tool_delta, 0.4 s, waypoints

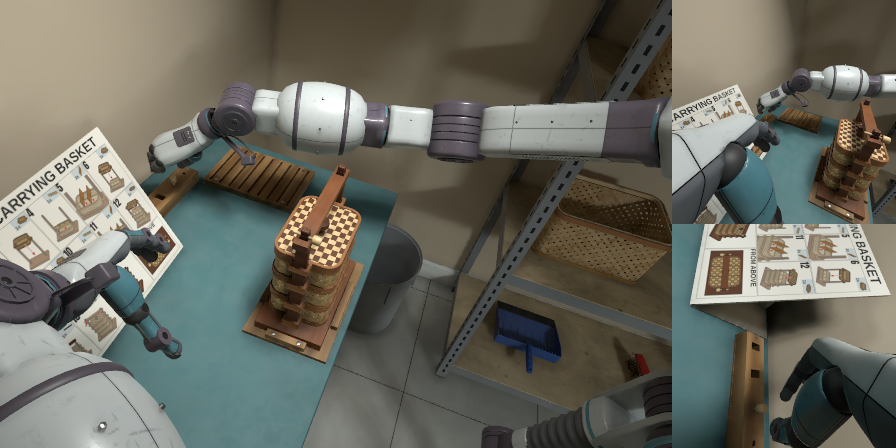R -278 705 862, -30 82 49, -86 -1 -51, 13, tips 21 34 153, 23 81 155, 9 54 93. L -153 538 382, 55 81 21, 35 0 -93, 119, tips 21 26 145, 30 -142 146, 5 -143 148. Base. Camera 795, 10 69 71, 99 -15 0

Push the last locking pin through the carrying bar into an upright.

R520500526500500500501t500500500i500500500m500500500 L500500500t501500500i500500500m500501500 B500500500
